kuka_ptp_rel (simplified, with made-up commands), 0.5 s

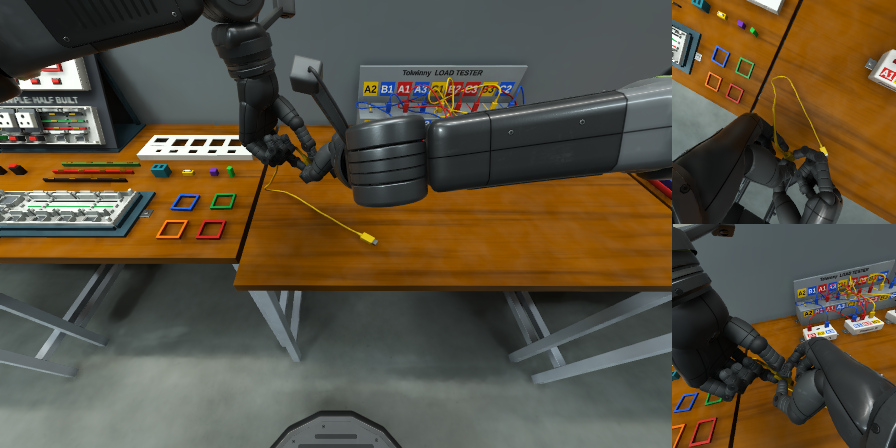R joints 127 25 -102 117 52 -68 147, 545 44 165, 30 64 -70, 90 -43 0, 2, tips 18 35 106, 18 59 107, 7 45 63, -10 43 56, -22 42 50. L joints 132 24 -105 75 124 -90 115, 546 50 185, -31 -66 -69, -28 -62 73, 8, tips 15 -30 124, 15 -63 126, 6 -43 74, -10 -40 66, -22 -39 60. Torso joints 139. Base. Head 0 36. Camera 199 0 427, 65 0 -76, 0 -100 0

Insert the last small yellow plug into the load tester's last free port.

R: GRIP(0.0)
R: SET_index({index_x -0.2, index_y 0.9, index_z 1.0})
L: GRIP(0.4)
L: SET_thumb({thumb_x 0.1, thumb_y -3.9, thumb_z 0.0})
L: SET_index({index_x 1.4, index_y 7.4, index_z 0.1})
